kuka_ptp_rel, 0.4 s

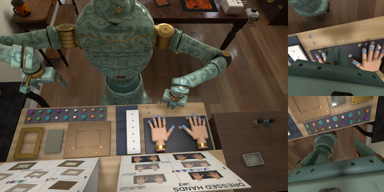R joints 125 70 -80 128 -116 140 -171, 370 -295 1024, -6 1 -100, 1 -100 -1, 110. L joints 98 67 -80 129 129 -116 78, 420 276 883, 0 0 -100, 39 92 0, 14. Torso joints 204. Base. Camera 778 71 1682, -47 7 -88, 5 100 5

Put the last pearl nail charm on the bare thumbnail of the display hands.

L: PTP_REL {A1 -7.46, A2 2.34, A3 4.56, A4 -0.77, A5 -4.14, A6 1.12, A7 -34.43}
